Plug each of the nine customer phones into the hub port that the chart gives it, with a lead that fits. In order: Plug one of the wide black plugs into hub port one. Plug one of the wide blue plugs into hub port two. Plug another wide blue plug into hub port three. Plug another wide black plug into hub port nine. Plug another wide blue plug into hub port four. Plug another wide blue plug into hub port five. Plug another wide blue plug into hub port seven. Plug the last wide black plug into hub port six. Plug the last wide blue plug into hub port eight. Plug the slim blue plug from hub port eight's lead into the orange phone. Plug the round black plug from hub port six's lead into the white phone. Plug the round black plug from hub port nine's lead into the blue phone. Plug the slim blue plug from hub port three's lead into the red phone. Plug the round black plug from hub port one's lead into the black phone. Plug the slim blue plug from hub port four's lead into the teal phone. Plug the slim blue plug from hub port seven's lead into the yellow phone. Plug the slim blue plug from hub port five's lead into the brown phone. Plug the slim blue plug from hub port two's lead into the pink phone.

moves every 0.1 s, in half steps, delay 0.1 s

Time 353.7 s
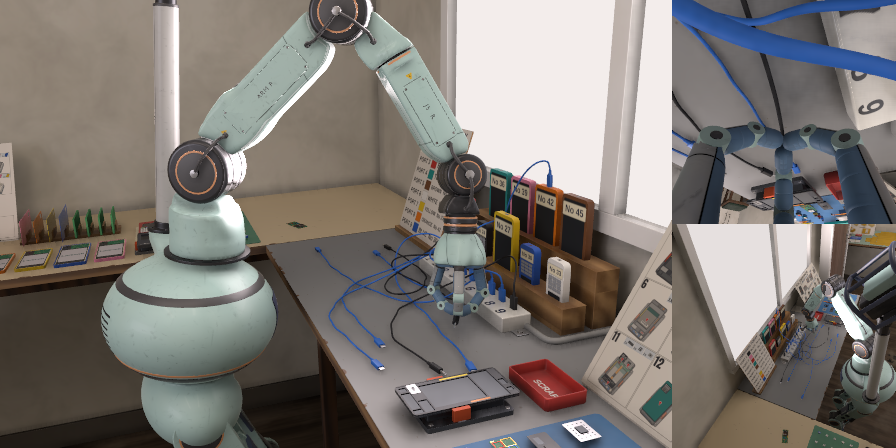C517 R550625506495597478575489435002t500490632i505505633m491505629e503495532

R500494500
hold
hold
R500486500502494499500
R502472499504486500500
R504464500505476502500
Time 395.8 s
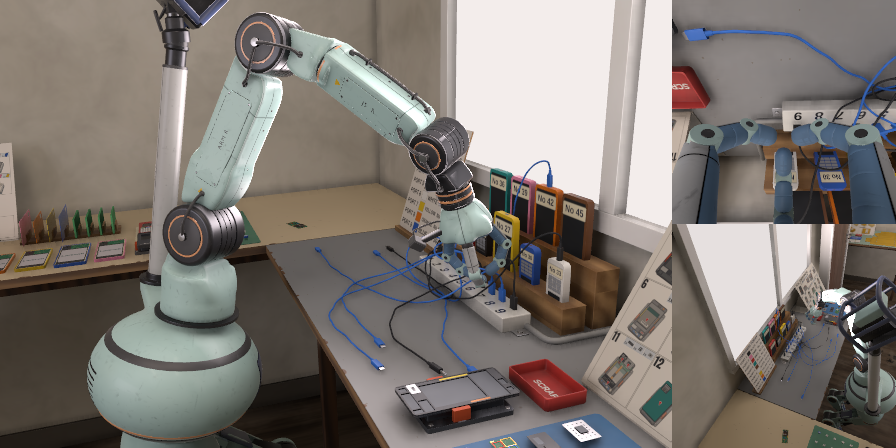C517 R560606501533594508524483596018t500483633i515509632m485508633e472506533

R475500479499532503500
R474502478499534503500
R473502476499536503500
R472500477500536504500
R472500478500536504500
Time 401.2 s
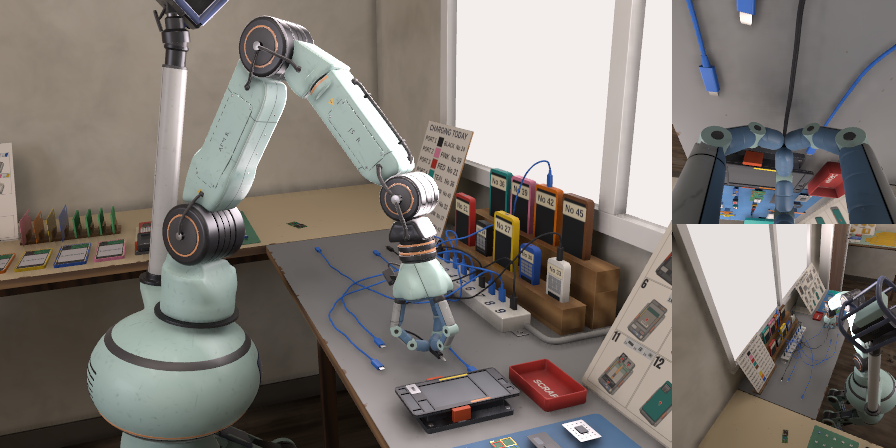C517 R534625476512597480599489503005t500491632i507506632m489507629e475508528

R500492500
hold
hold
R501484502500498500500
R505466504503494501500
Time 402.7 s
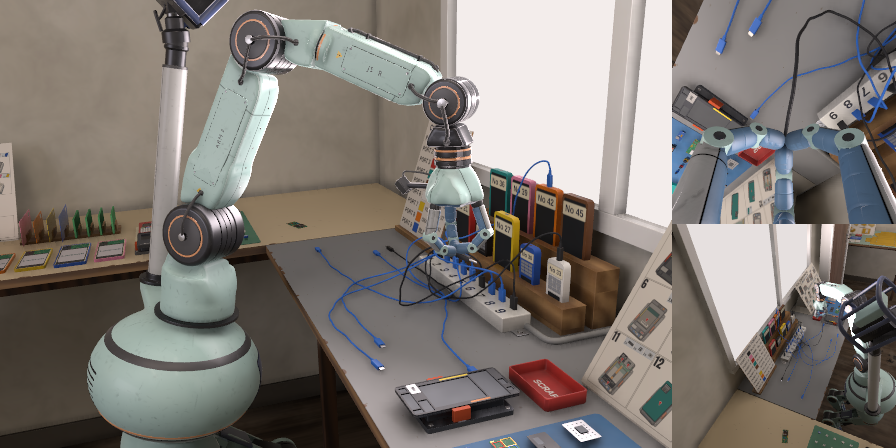C517 R548591495503600497585499552001t500492632i506506633m492505628e470505534

R536456553507466512500
R538466557504468512500t500506496i492493494m502499500
R540474562504468512500
R541478567505466513500
R541482567504466512500
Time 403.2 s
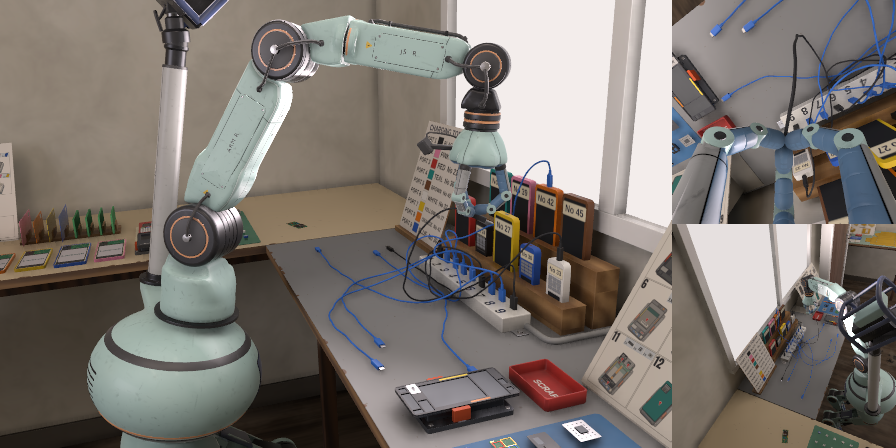C517 R558580511491600500564505577001t500492633i506506634m492505629e478509535

R541486567502466512500
R538502559502468512500
R537526548502470512500
R535558536501470511500
R534578525500474509500t500505497i494494495m500500501
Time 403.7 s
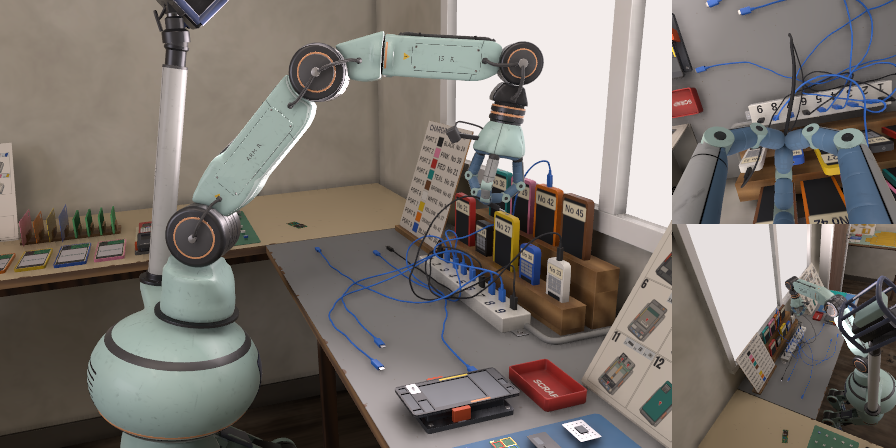C517 R568582527480598497536510593001t500492633i506506634m492504629e493519538

R530580518499480507500
R528572514498484505500
R526556511499492503500
R527540508
R523522506502500495500
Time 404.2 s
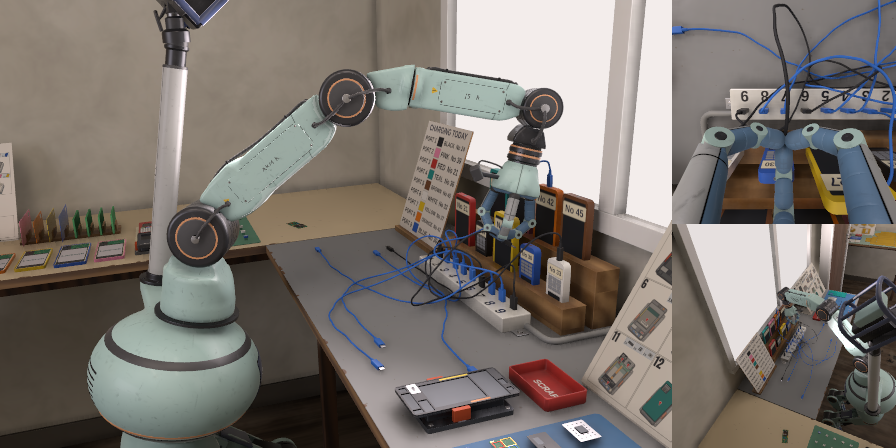C517 R576600532475596493521513597001t500492633i506506634m492505629e504531540

R521504505502500487500
R519490506506500481500
R517484507506500478500
R519484506506500474500
R521488505509500470500t500504497i494494495
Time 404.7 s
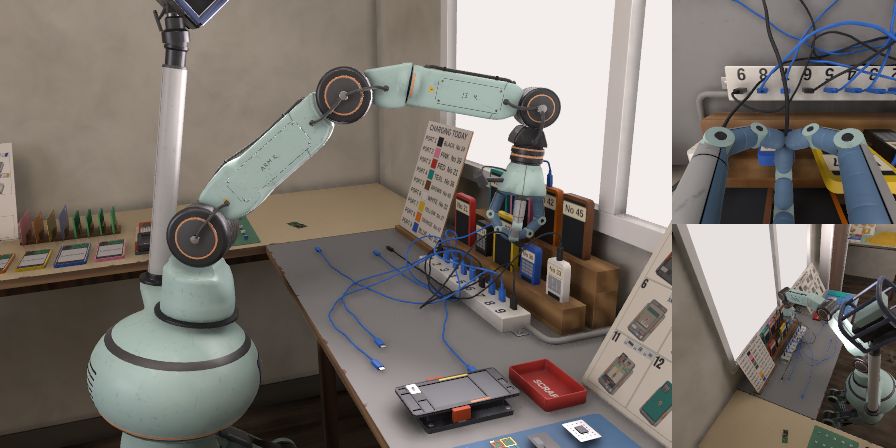C517 R582600534489599497522506597001t500492633i506506634m492505630e503530540

R519492506511500469500t500504498i495494496m499501501
R517494507510500467500
R516496505510500467500
R516496505510500467500t500505497i494493495
R516498505507500471500i495493495
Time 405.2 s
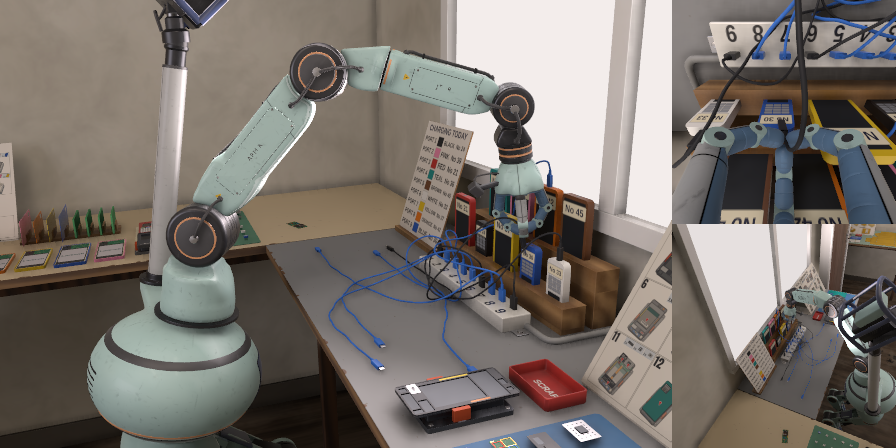C517 R588598535518598506522490597003t500491634i506508635m491505631e493519540

R514498504506500478500
R508498502504500486500
R498498501502500495500
R490492499501500502500
R486484494498500508500
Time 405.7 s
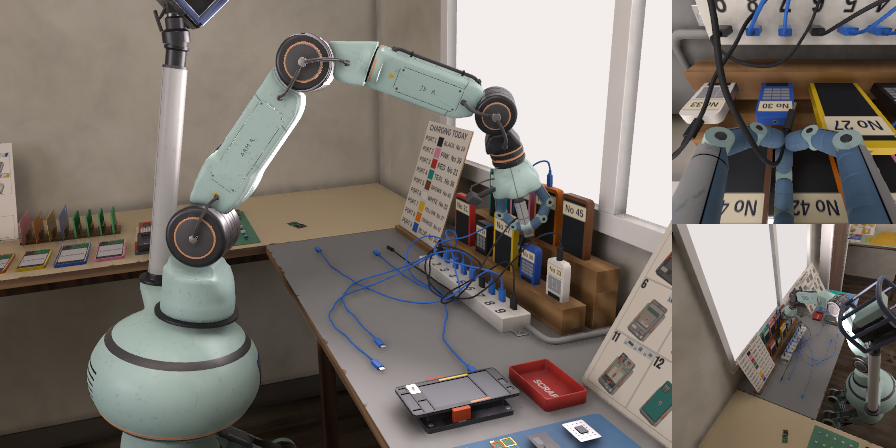C517 R590597536532594510520483596002t500492634i505507634m490506631e487515540

R491472496495500512500m501499500
R500466500495500512500
R505474502497500511500t500505496i496493495m501499499
R508484502499500510500t500506496i495493495m501500499
R506494503
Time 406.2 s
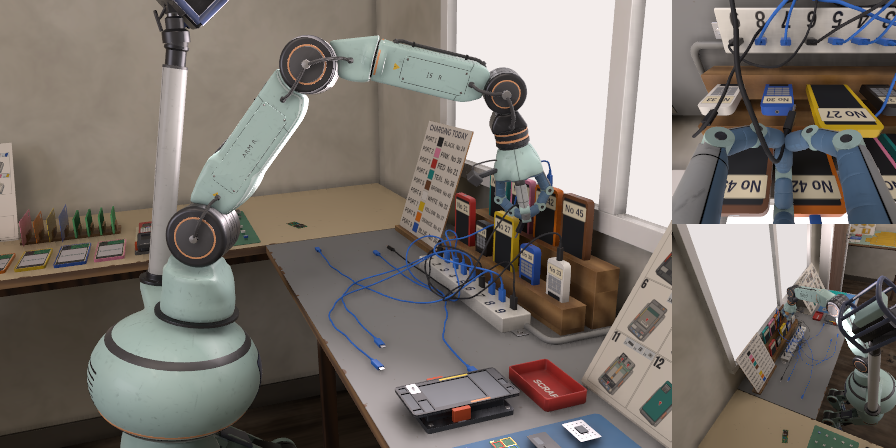C517 R588590535522597507522488597002t500492634i505507634m491505631e488516540

R503498501499500503500m502500499
R500500500m502499499
hold
hold
hold
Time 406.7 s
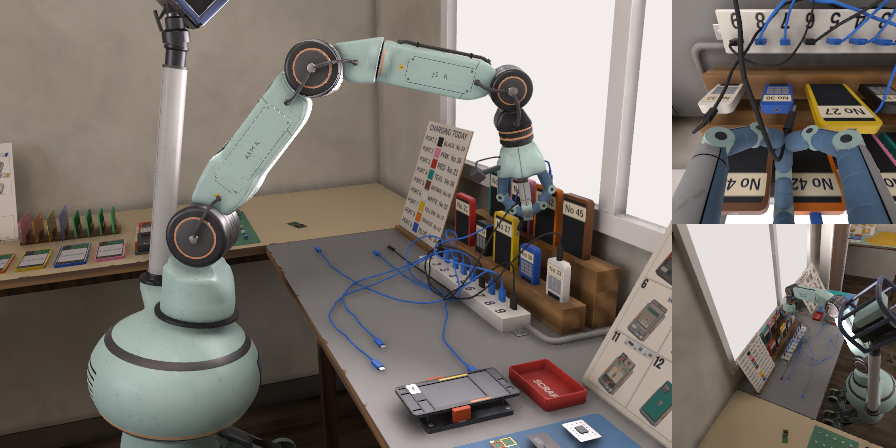C517 R589590536520598506522489597001t500492634i505507634m491505631e490517540

Ri494493495
Rm502499499
Rt500507496
Rt500506496i495493495m501500499
hold
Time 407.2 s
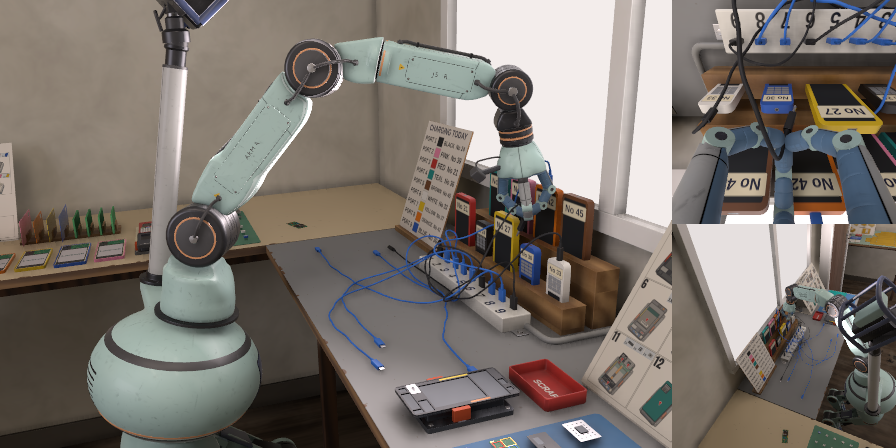C517 R589590536520598506522489597001t500492634i504507634m491505631e490517540

hold
Rm502499499
hold
R504500500494500494500
R508500498487500484500
R508502498484500479500
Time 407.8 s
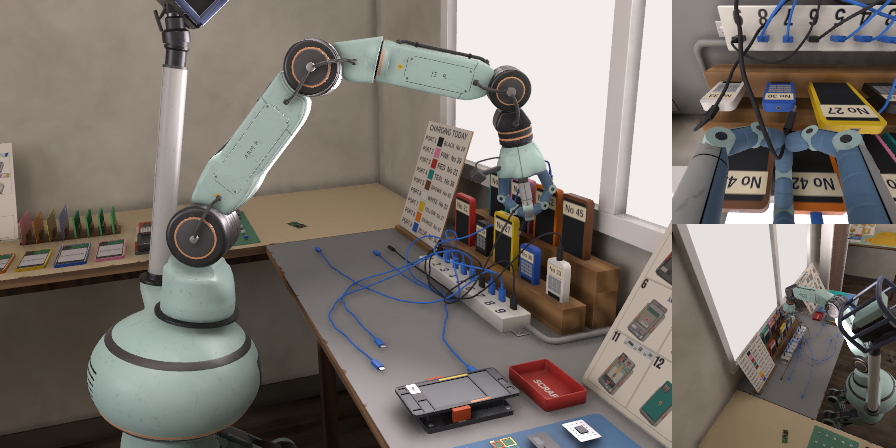C517 R590590535524597503521491597001t500492634i504507634m491505631e490517540

R510502497483500477500
R509500500487500484500
R503500501494500494500
hold
hold
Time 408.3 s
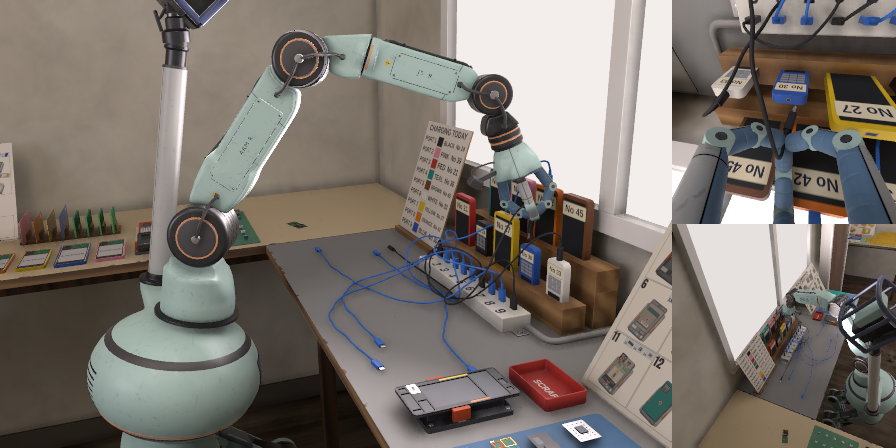C517 R592590535537593494521499598001t500492634i504507634m491505631e484513543

R502502495
R501504490
R503506489
R503504489
R502504492
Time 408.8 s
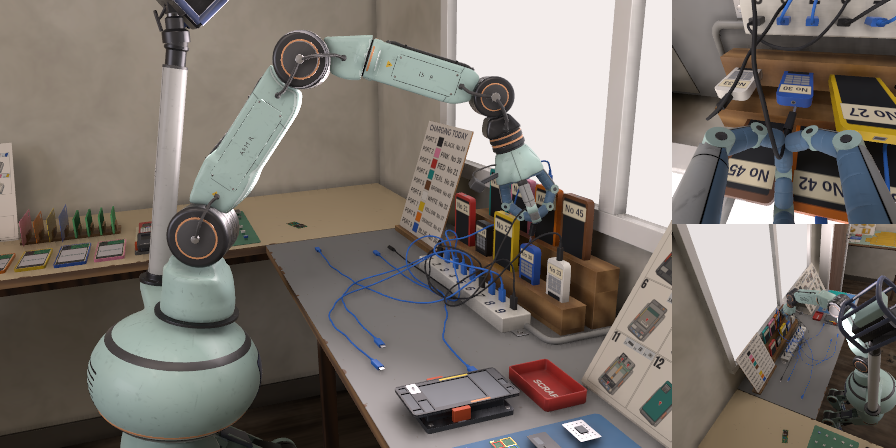C517 R593591533536593494521499598001t500492634i504507634m491505631e485513542

R501506497
R500508500
R501508502
R500506500
R498506501
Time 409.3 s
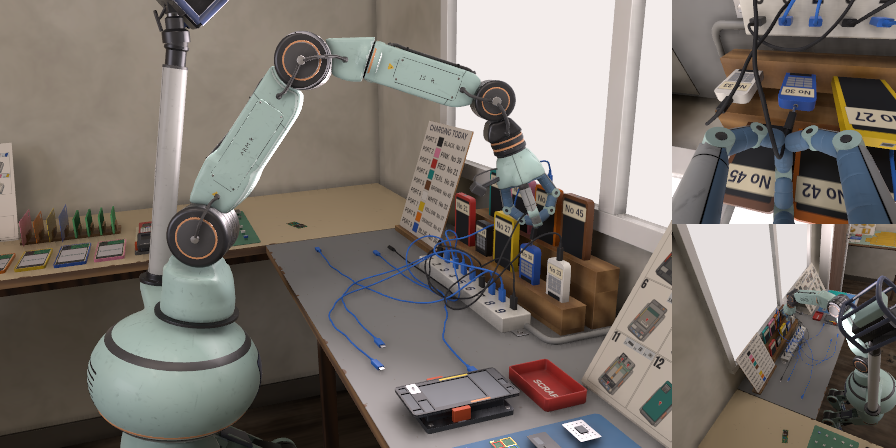C517 R593593532536593494521499598001t500492634i504507634m491505631e486514542

R496504502
R496502505
R494502506
R494504506
R497506504
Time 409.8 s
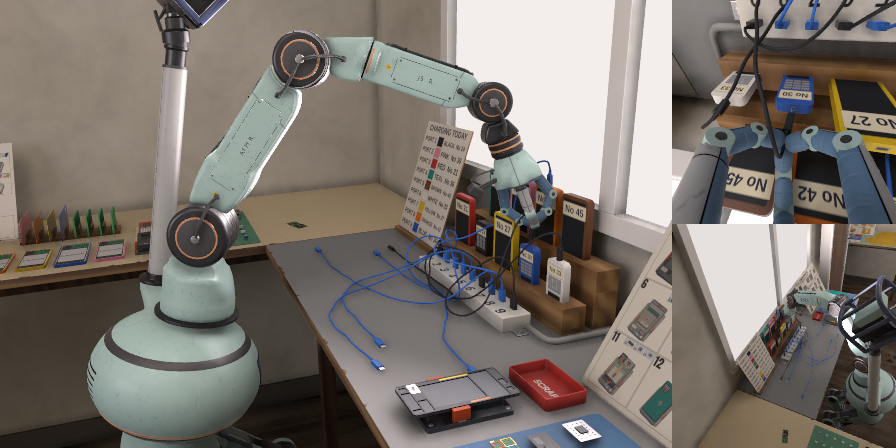C517 R592593533537593494521499598001t500492634i504507633m491505631e485513542

R503506501
R502506499t500507495i494491494m503499498
hold
Rt500508495i493490494m504498497
hold
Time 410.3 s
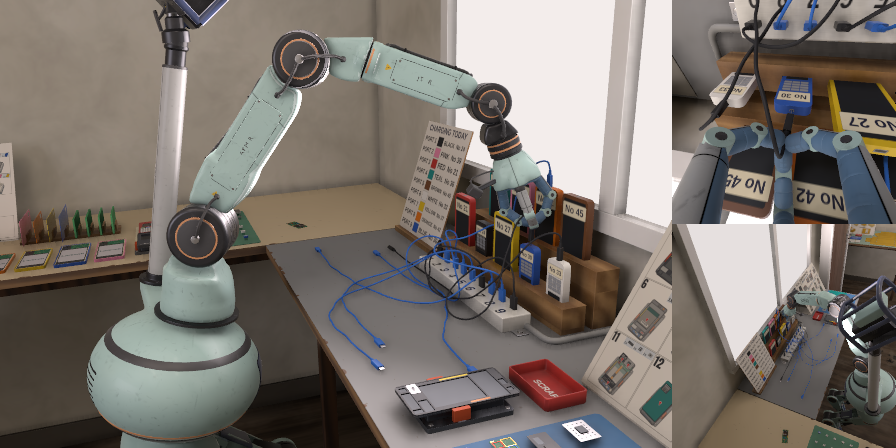C517 R592594533537593494521499598001t500492634i504508633m491504631e485513542

hold
R503508501
R503514501
R502516499
R502516499
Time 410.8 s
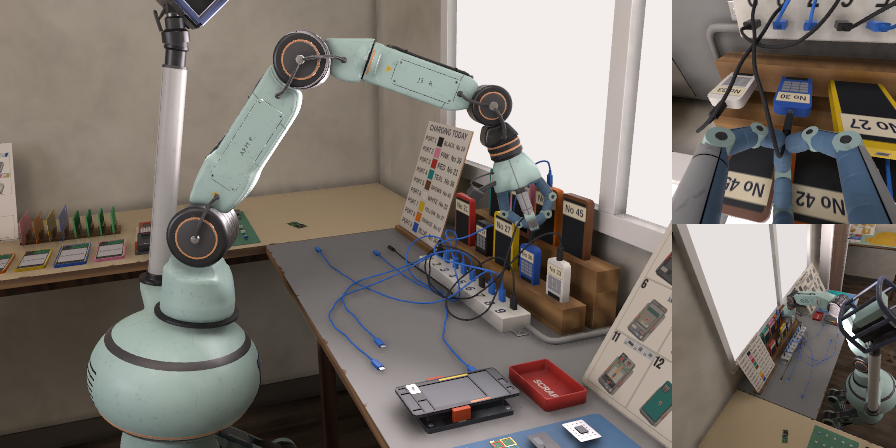C517 R592595533537593494521499598001t500492634i503508633m491504631e485514542

R502520499
R503522501
R503524501
R502524499
R502520499
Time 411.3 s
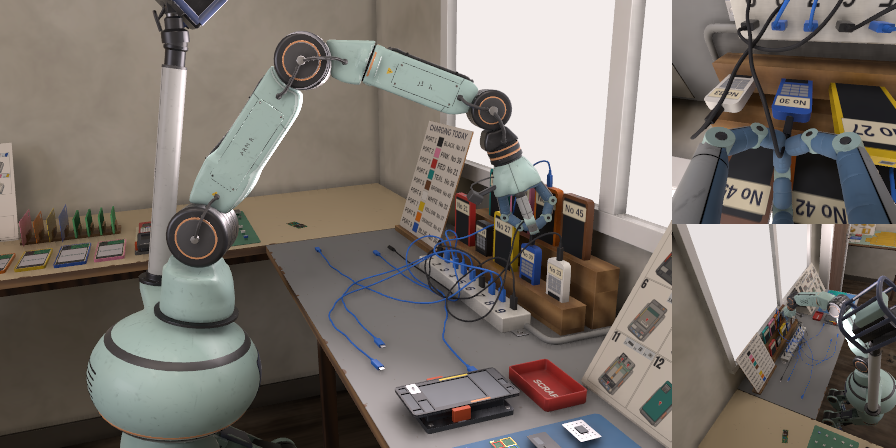C517 R592597533537593494521499598001t500493633i501508632m491503630e486514542

hold
hold
R502508499
R500502500t500507496i495491496
R500500500t500503497i499493497m502501499
Rt500496498i506498499m498503501
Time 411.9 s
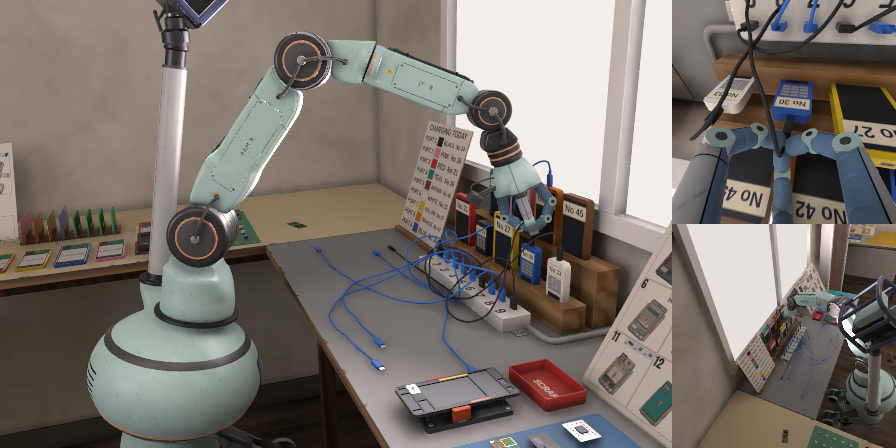C517 R592597533537593494521499598001t500493633i501508632m491503630e486514542

Rt500491499i511501500m495505502
R502502499t500492500i512501502m495505503
Rt500494501i511501502
Rt500498501i505500501
hold
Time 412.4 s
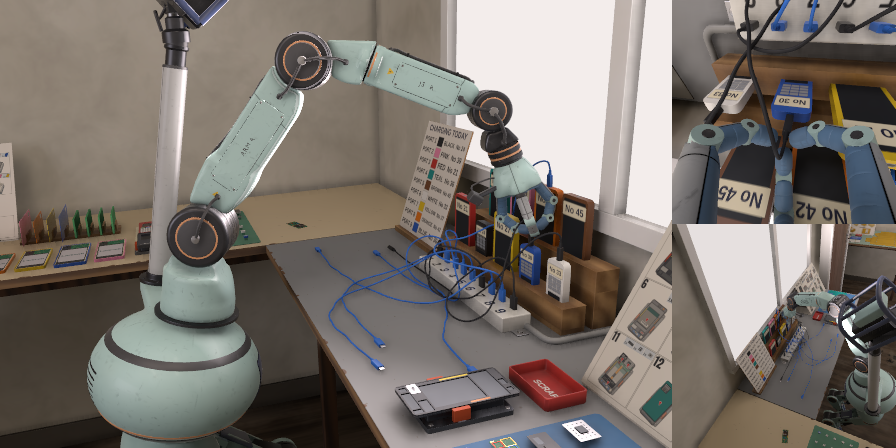C517 R592597533536593494521499598015t500484633i512508632m486508633e486514542

hold
hold
R500486500i499500500
R495470498
R481452494500498500500
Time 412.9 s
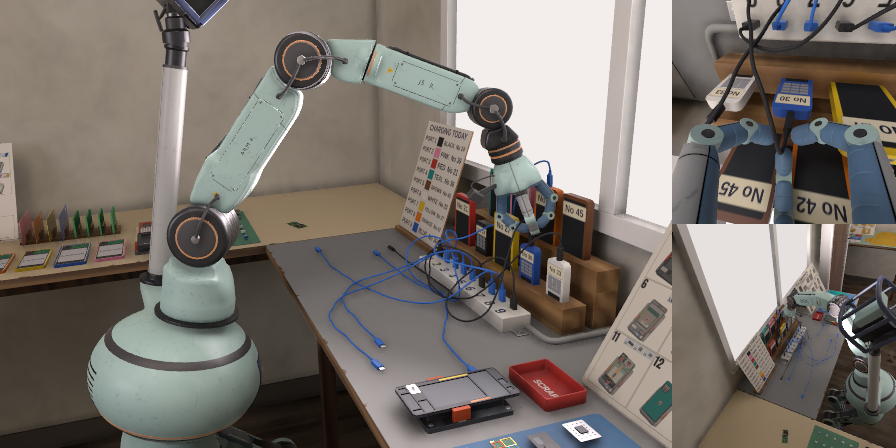C517 R592595533536593494521499598017t500483633i515508632m486508633e485514542

R467442490500494500500
R446450484501488502500
R425466479502482504500
R411480473504476503500
R405490472502472504500
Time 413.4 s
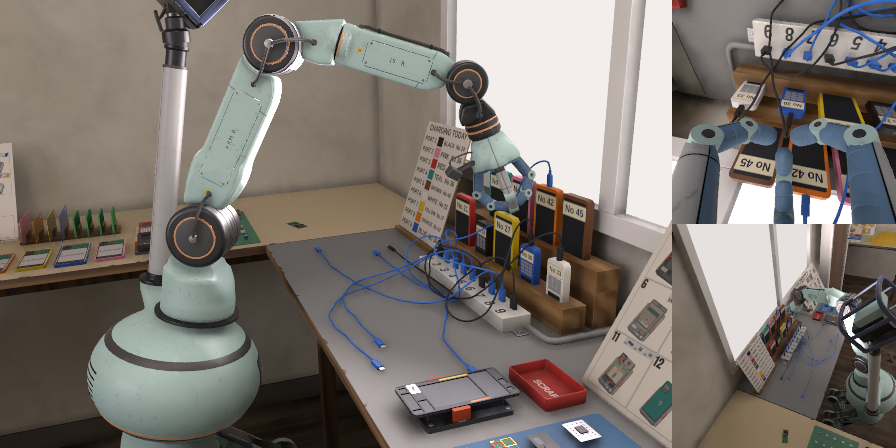C517 R577583529536593499510498600017t500483633i514508632m486508633e473506542

R405496476503470505500
R411502487503468505500
R424508511501466506500
R439512538499466507500
R454518566499466507500
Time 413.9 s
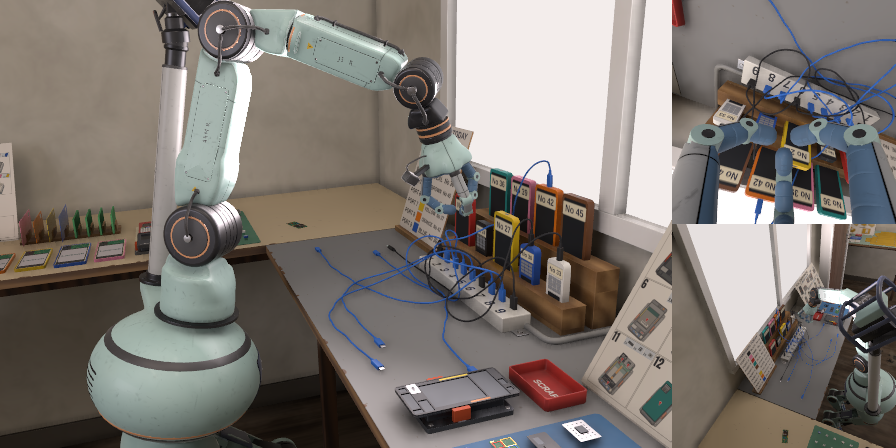C517 R554583527532594510480496598017t500483633i514508632m486508633e454500543

R464522585501466506500
R469522590501468506500
R470522591500468504500
R469522594500466504500
R469522594501466506500
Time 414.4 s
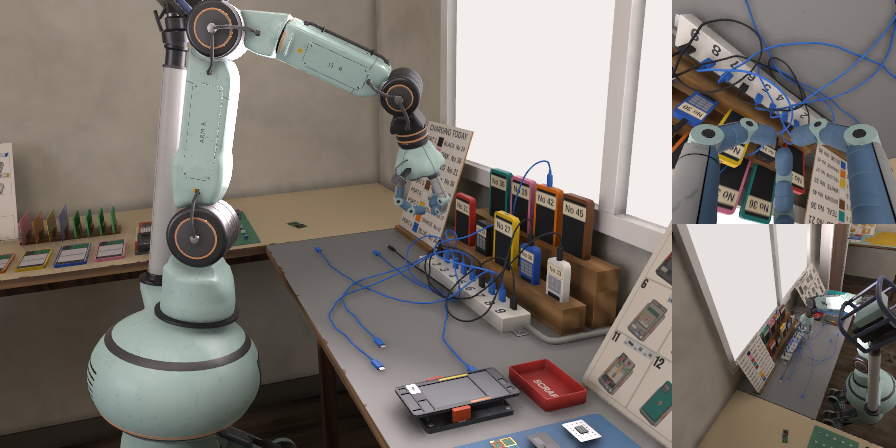C517 R544589551523596518451496587017t500483633i514508632m486508633e448499545

R470524591501468506500
R468524592501468506500
R470522591501466506500
R469524594500466504500
R471524593502468504500
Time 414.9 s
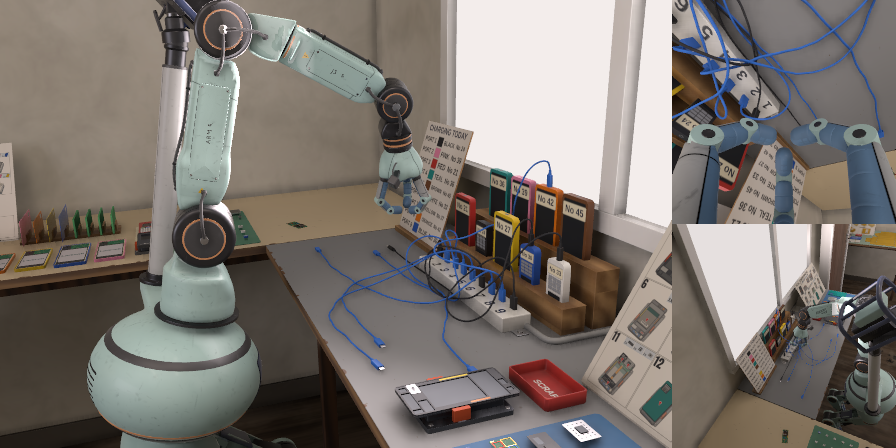C517 R534596577512597523426493567017t500483633i514508632m486508633e449499545

R470526591503468505500
R473538585501466506500
R476550579500466504500
R478562573500466504500
R481570565499470503500
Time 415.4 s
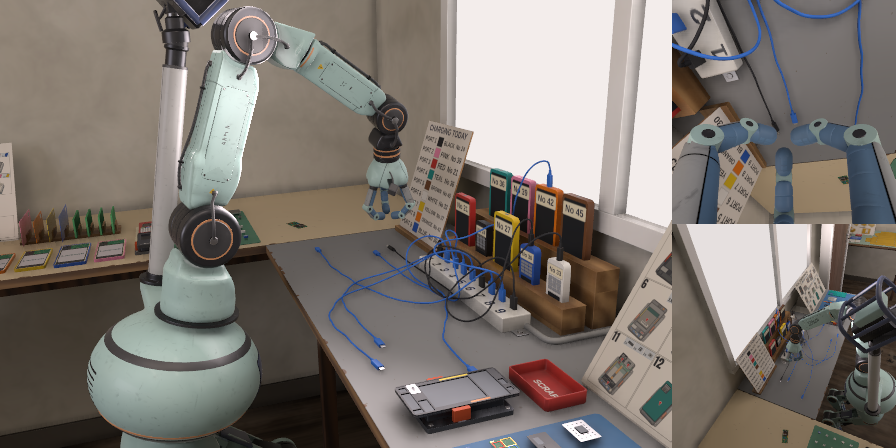C517 R526606600500597524409490540017t500483633i514508632m486508633e458501549

R484574554499474503500
R487570543499478503500
R492554527501486502500
R496536514
R497518504502498499500
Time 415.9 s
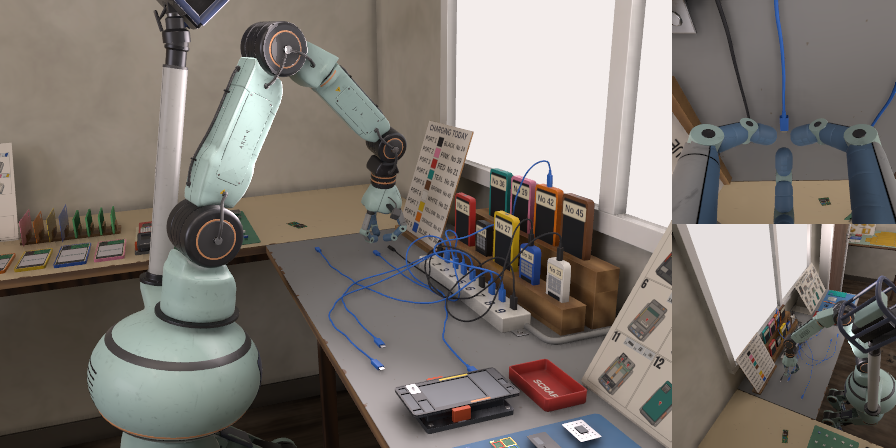C517 R522624612493597522403488522017t500483633i514508632m486508633e470508559

hold
hold
hold
R500518504500498500500
R499534507
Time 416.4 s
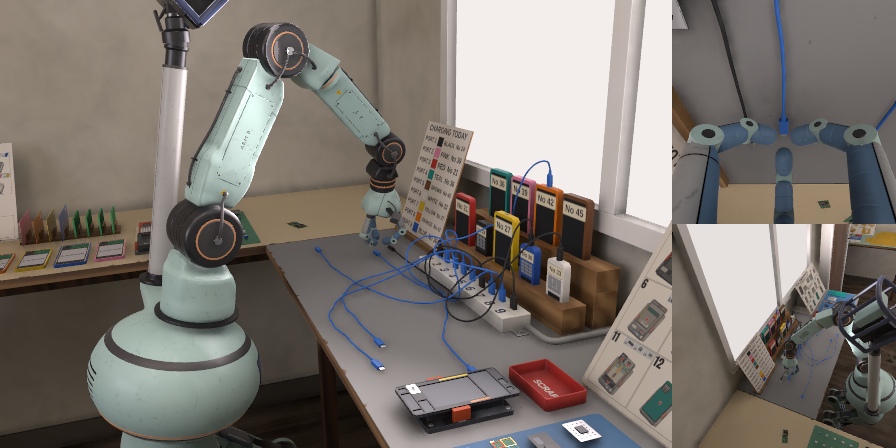C517 R521625613493597522403489521017t500483633i514508632m486508633e471508560

R499540507
R499536503
R500528500500498500500
R500518500
hold
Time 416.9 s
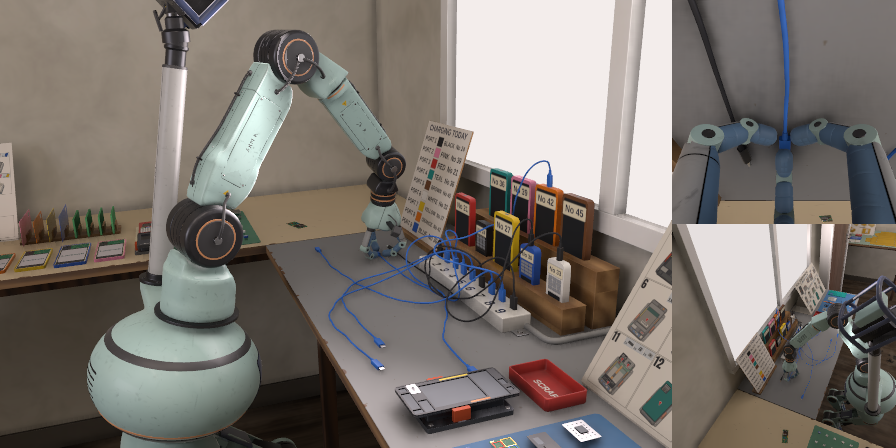C517 R521634614493597522403489519017t500483632i514508632m486509631e476512563

hold
R500514500t500504500i496498500m503498502
R500516500
Rt500504501
Rt500503501i501500501
R499514498t500504501
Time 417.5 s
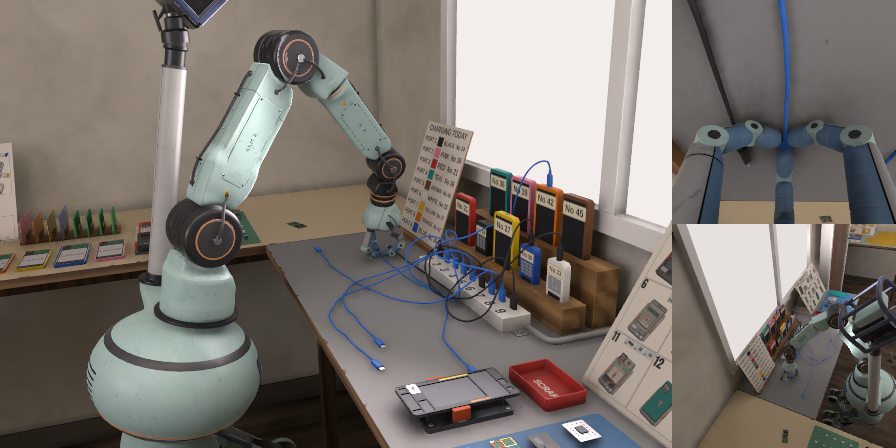C517 R521634614493597522403489519011t500488632i511507632m486508630e476512563

Rt500499501
R499512498t500500499i499499499m499500501
R497510499t500502498i496497497m501498500
Ri496497498
Rm502499501
R500506500
R500504500t500503499i496497498m502499501
R500498500t500504498i495496497m502499500
R500488500
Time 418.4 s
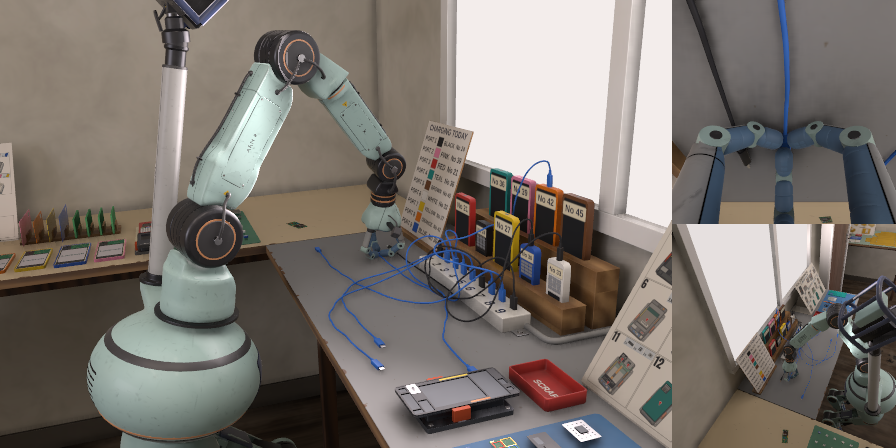C517 R521634614493597522403488519007t500490632i510507632m489506629e476512563

R500472500
R498460501t500502500i498498499m500500502
R500458500t500501500i499498499m499501502
R500462500i498498499
R500478500t500502500m500500501
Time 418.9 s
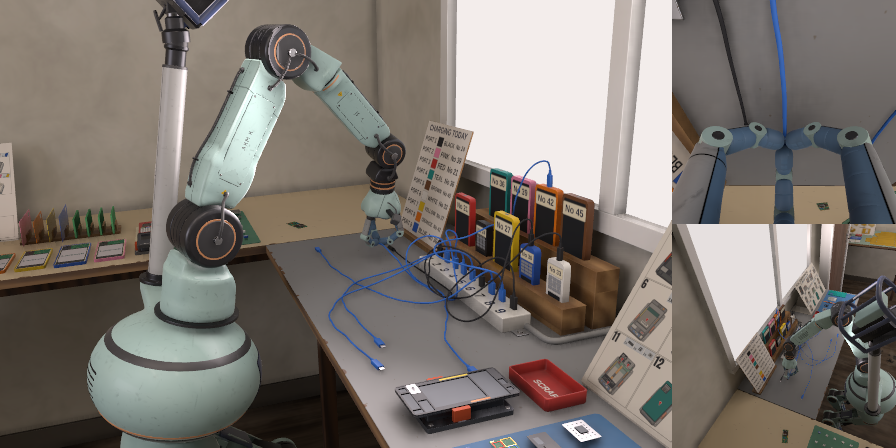C517 R521625614493597522403489519004t500491632i508506631m490506630e472509561

R500492500t500502499m501499500
Rt500502499
Rt500502499i497497498
R499498503t500503498i496497497m502499499
R494486510i496496497
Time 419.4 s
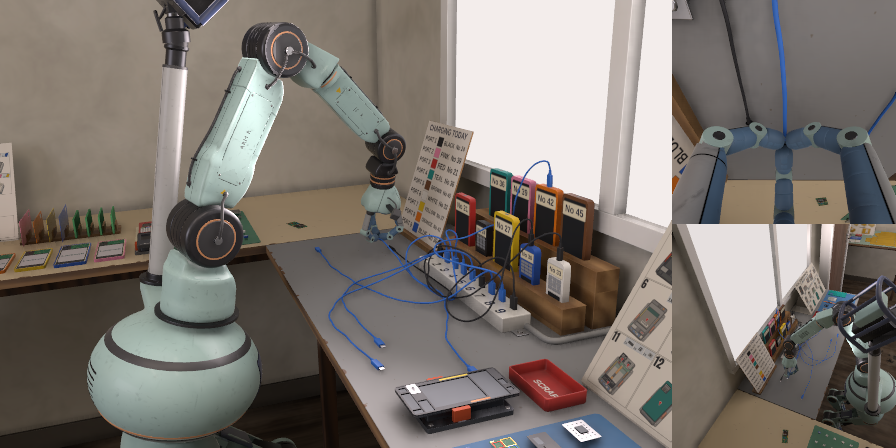C517 R521623614493597522403488519003t500492632i508506632m490505630e471508560

R488470520500502500500t500504498
R487448530
R490430533498506501500t500503499i497497498m500500501
R501428518496514500500t500502499m499500501
R510436501493524499500m500500501
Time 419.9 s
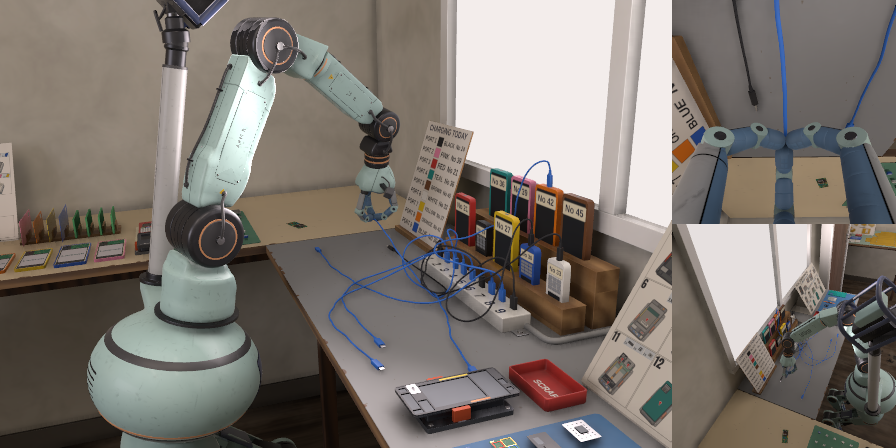C517 R519610620494598521403489523002t500492632i508506632m492505630e466506558

R514442488490532499500t500503498i496496497m501499500
R517448482488536499500t500504497i495496496
R520452478488536499500t500505497i494495496m502499499
R522456477488534499500i493495495m503498498
R522466474488536502500t500506496i493494494
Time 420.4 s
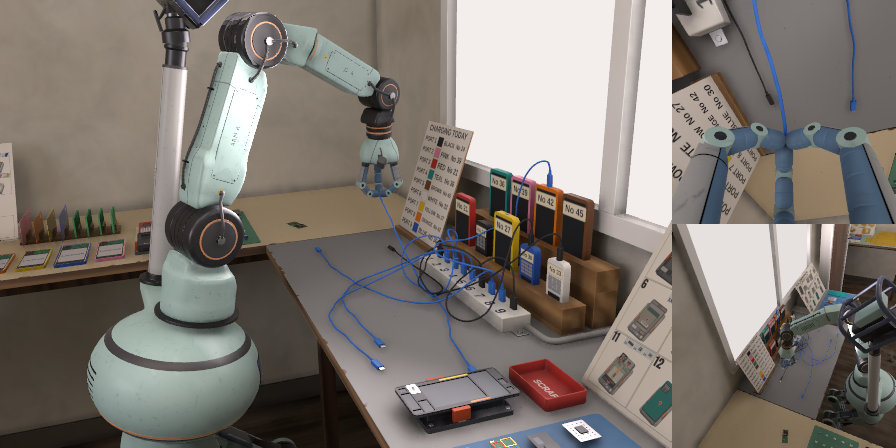C517 R523595616500599513415493553001t500493633i508506633m492504630e461503555

R523474472488536504500i493494494m503498498
R525480471488536504500
R523482472488536504500t500504497i495495496m501499500
R525482471488534504500
R525482471489534506500
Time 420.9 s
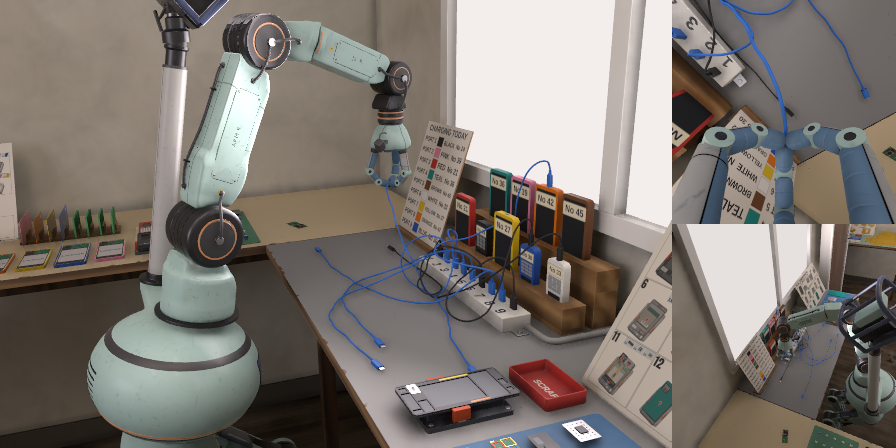C517 R530589607499600502439497579001t500493633i508506633m493504630e463504555

R525482471489536506500
R525484471488536504500
R529486473490536503500
R533490473491536505500
R540500476490536507500
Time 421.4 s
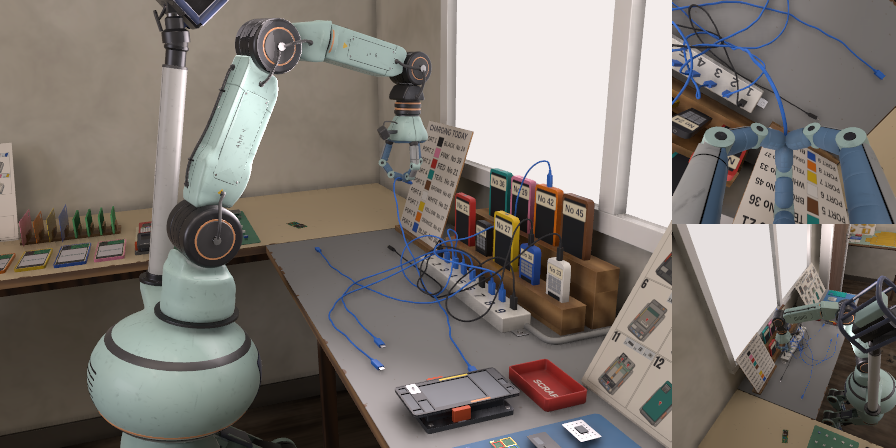C517 R537584599493600495469503595001t500493633i508506633m493504630e468506557

R545508478491536509500
R549512481493534508500
R550512480493536508500
R550514480494536510500
R551516481496534509500
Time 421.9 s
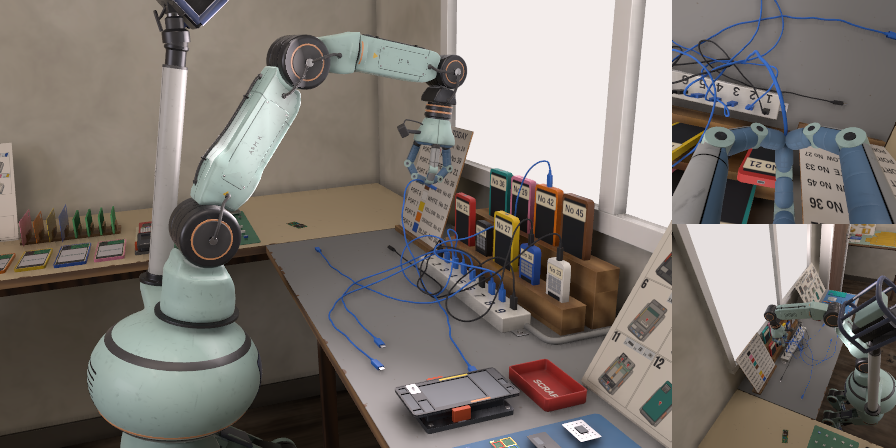C517 R550586593482598492503509600001t500493633i507506633m493504630e481514561

R548522488495526507500
R542526493496520505500
R534528500t500505497i494495495m502499499
R527524504502502495500i495495496m501499499
R524510507505500484500
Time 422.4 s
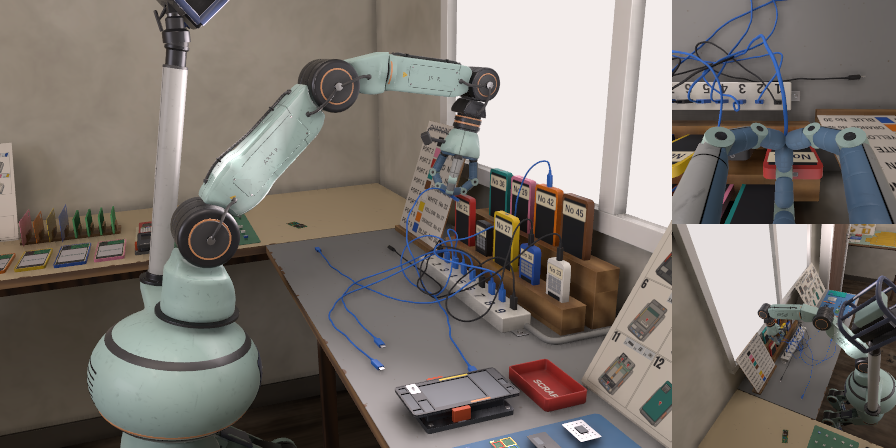C517 R561593591476597493521512597001t500493633i507506633m493504630e495526563

R520496507507500476500
R517488507509500470500i494495496
R519488506511500465500t500503498i496496497m499500500
R519492506511500462500
R516494505510500463500
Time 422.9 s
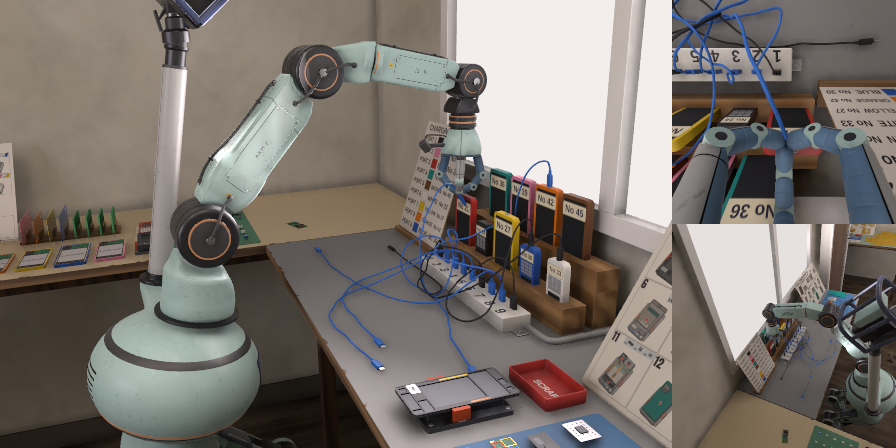C517 R568592593501600501523499597002t500493633i508507633m492505630e488519561

R516496505509500466500t500504497i495494496m501499500
R516498505511500469500t500505497i494494495m502499499
R516498505509500475500t500504497i495495496
R513498502505500479500t500504498i496495497m500500501
R505500502501500490500i496496497
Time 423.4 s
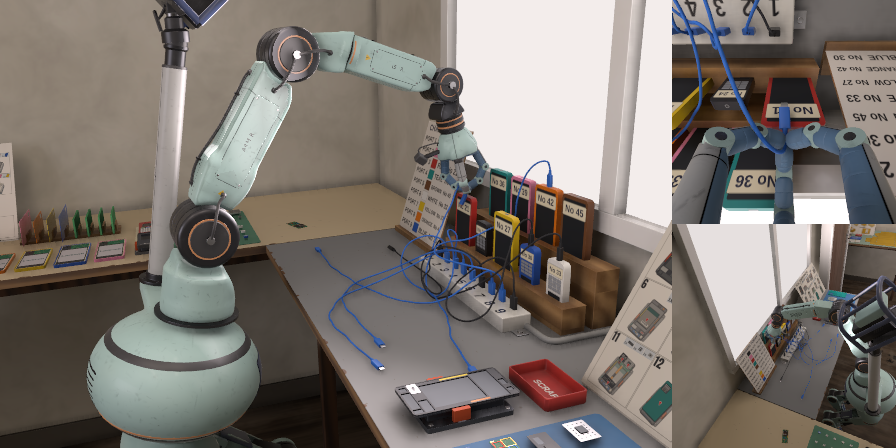C517 R573590595529595509521484597002t500493633i508506633m492505631e477511556

R495498498499500503500m501499499
R489488497498500513500i496497497m502498498
R486476496494500519500t500503498m503498498
R496468497494500522500t500504497i495496496m504498497
R508466502494500522500i495496496m504497497
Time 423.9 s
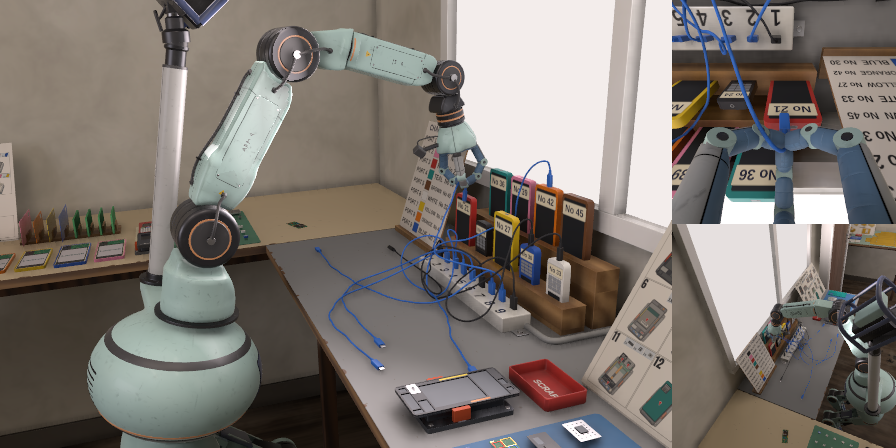C517 R571587594522597507522488597000t500494632i506504632m491505632e477511556

R512476505494500519500t500505497i494496496m505497496
R511490503495500516500i494495495m506496496
R507498501i495496496m505497497
Rt500503498i497497498m502498498
Rt500502499m502499499
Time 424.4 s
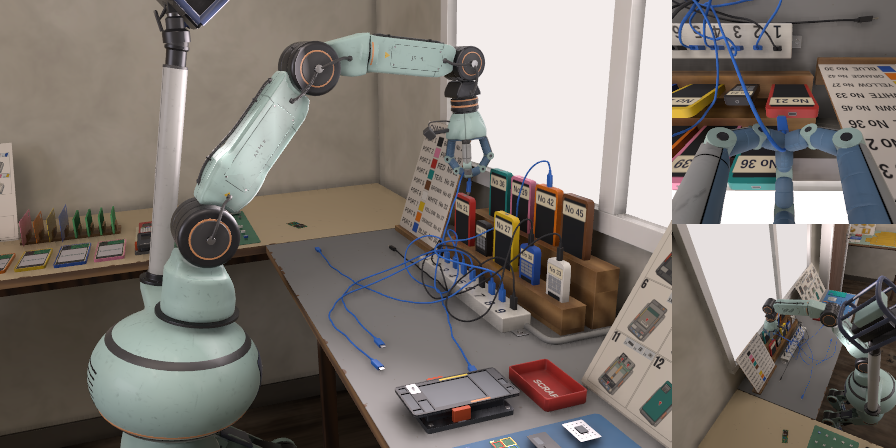C517 R573582594509600503523495597000t500494632i505504632m491505632e486517560

hold
Ri498498498
R499500503
R498500508500496500500
R498500513500492500500
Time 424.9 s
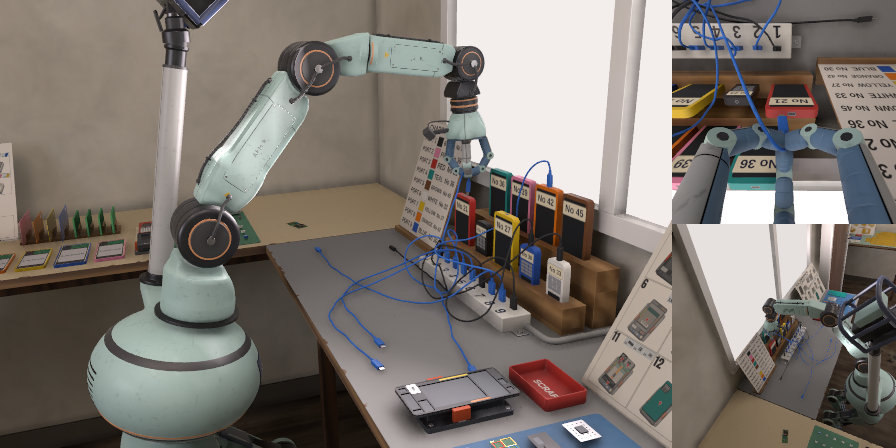C517 R572582595509600503522495597000t500494632i506504632m491506632e486517560

R497500515500492500500
R497500515500492500500
hold
R499502503
R500506500
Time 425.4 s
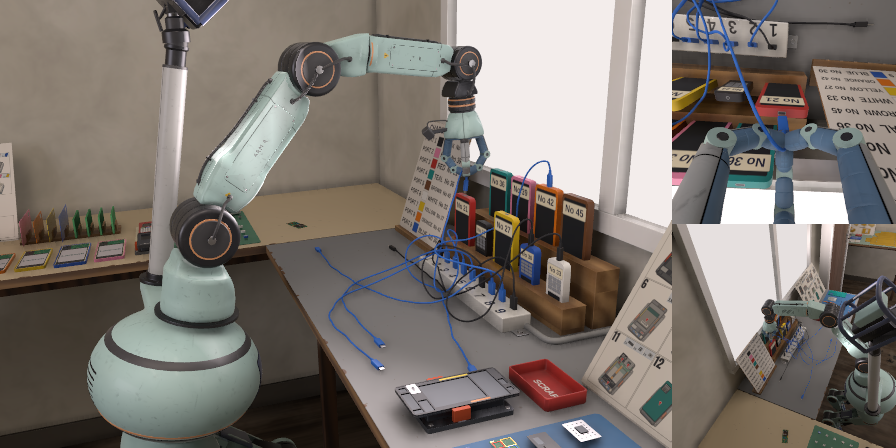C517 R572582598509600503516495599000t500494632i506504632m491506632e487518561

R500508500
R500506500
R500506500
R498506496502500492500
R496508493504500486500
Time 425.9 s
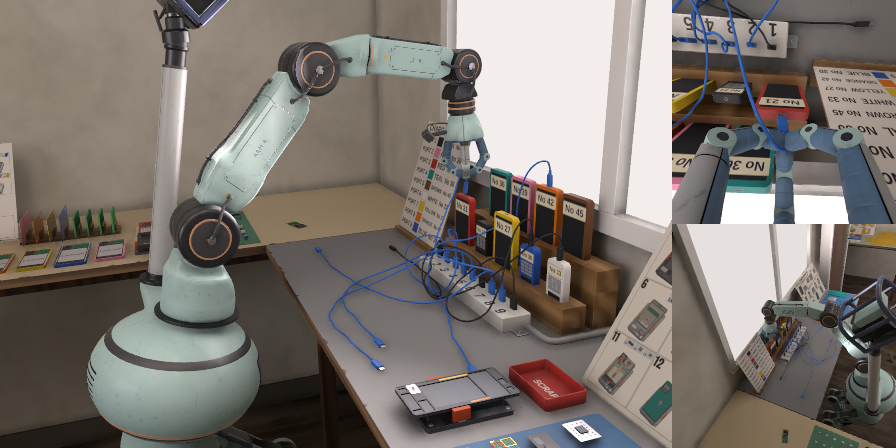C517 R572584598509599504516495599000t500494632i506505632m491506632e487518561

R496510493t500503498i497497498m503498498
R499512498501500497500t500504498i496496497
R503512501m504497497
Rt500504498i495495497m505497497
Rt500505497i494495496
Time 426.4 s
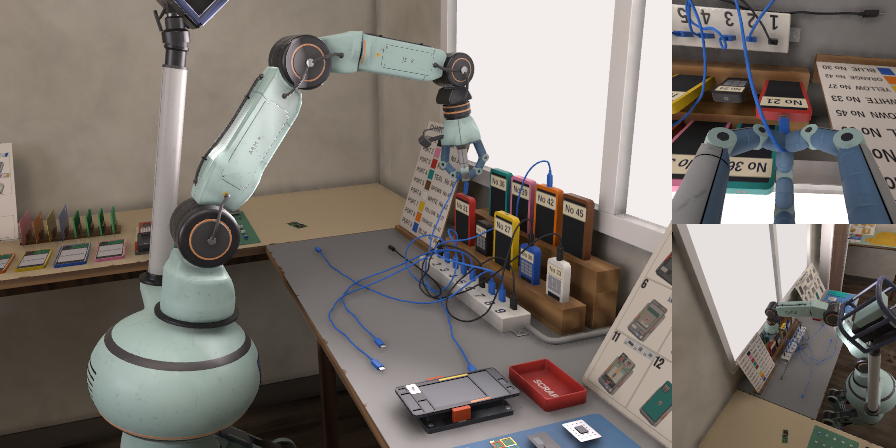C517 R572585597515599506516492598000t500495631i505505631m491506631e482514559

Rm506496496
R500508500
R496508497
R494508497
R496512497
